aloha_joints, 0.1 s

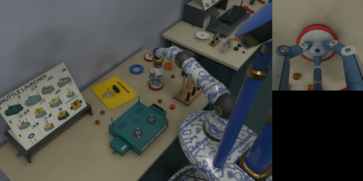R joints 9 78 -10 47 12 56 -15, 667 -139 774, 0 1 -100, 100 -5 0, 29, tips 0 -23 147, 19 11 147, -20 12 147. Torso joints 585. Base. Camera -306 813 2022, 56 -44 -70, -62 -78 0
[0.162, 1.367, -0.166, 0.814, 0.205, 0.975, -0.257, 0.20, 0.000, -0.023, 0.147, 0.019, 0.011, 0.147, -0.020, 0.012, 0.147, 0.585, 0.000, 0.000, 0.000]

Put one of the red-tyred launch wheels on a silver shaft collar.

[0.162, 1.367, -0.166, 0.814, 0.205, 0.975, -0.257, 0.09, 0.000, -0.017, 0.145, 0.011, 0.006, 0.145, -0.014, 0.009, 0.145, 0.585, 0.000, 0.000, 0.000]
